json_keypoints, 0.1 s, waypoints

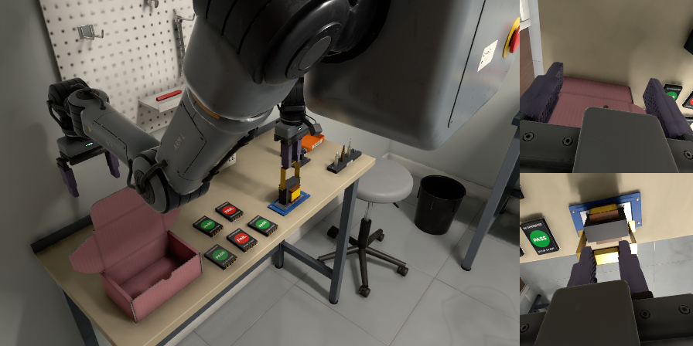R 377 -252 150, 0 0 -100, 0 -100 0, 29. L 608 205 209, 0 0 -100, 0 -100 0, 94. Base. Camera -186 516 732, 55 -62 -55, -75 -66 0
{"right": {"points": [377.6, -251.6, 269.9, 377.4, -227.4, 149.9, 377.3, -276.2, 149.9]}, "left": {"points": [607.9, 205.3, 328.5, 607.9, 148.3, 208.5, 607.9, 262.3, 208.5]}, "base": [0.0, 0.0, 0.000]}

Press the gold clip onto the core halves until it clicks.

{"right": {"points": [377.0, -251.1, 248.7, 376.7, -241.3, 128.7, 376.7, -261.3, 128.7]}, "left": {"points": [607.8, 205.4, 329.2, 607.8, 148.4, 209.2, 607.8, 262.4, 209.2]}, "base": [0.4, 0.6, 0.000]}
